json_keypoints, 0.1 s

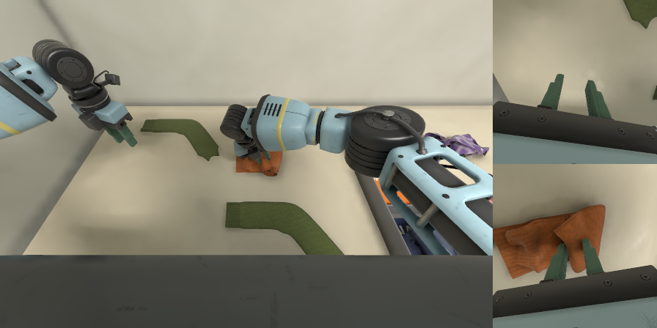R 558 -60 843, 13 -42 -90, 9 -90 43, 25. L 523 344 974, 1 -1 -100, -33 -94 1, 36. Base. Head 0 54. Camera 166 0 1347, 59 0 -81, 0 -100 0
{"right": {"points": [542.5, -10.1, 951.0, 556.4, -39.6, 833.3, 560.5, -80.5, 852.8]}, "left": {"points": [522.0, 345.3, 1093.9, 513.6, 317.7, 974.1, 532.4, 370.8, 973.8]}, "base": [0.0, 0.0, 0.000], "head": [0.001, 0.940]}

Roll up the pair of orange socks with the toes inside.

{"right": {"points": [545.3, -7.5, 963.6, 557.1, -26.7, 842.7, 562.2, -75.9, 862.9]}, "base": [0.0, 0.1, 0.000]}
